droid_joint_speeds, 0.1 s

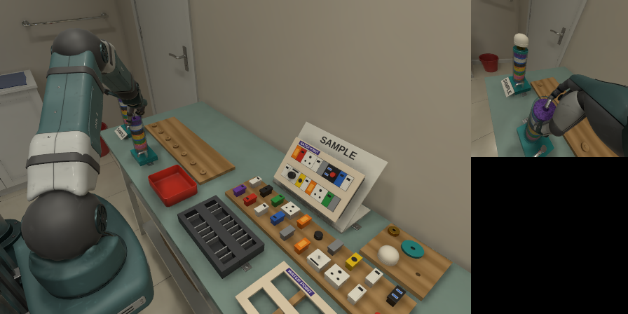R joints -58 51 78 9 35, 417 639 183, -20 33 -92, 86 52 0, 36, tips 15 12 124, 15 80 125, 6 45 63. Torso joints 691. Base. Camera 71 -412 718, 52 63 -58, 76 -65 -1

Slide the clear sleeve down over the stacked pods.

[0.00, 0.00, 0.00, 0.00, 0.00, 0.61, -0.001, -0.028, -0.001, -0.002, 0.031, -0.001, 0.000, 0.000, 0.000, 0.000, 0.000, 0.000, 0.00]
